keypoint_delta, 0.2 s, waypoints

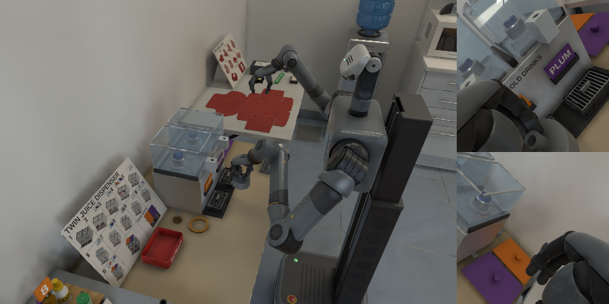R 163 739 1528, -8 100 0, -99 -8 6, 48, tips 17 14 124, 27 79 125, 6 79 125, -13 40 67. L 64 933 1111, -3 100 2, 85 3 -53, 14, tips 16 -30 123, 25 -61 125, 6 -60 124, -14 -43 56. Base. Camera 1115, 0 59 81, 100 -1 0

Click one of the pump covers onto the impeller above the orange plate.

R500500500505500500496499500t500499500i500500500m500500500r500500500 L483450497487500506511500492t503482494i499512496m500507497r500501500
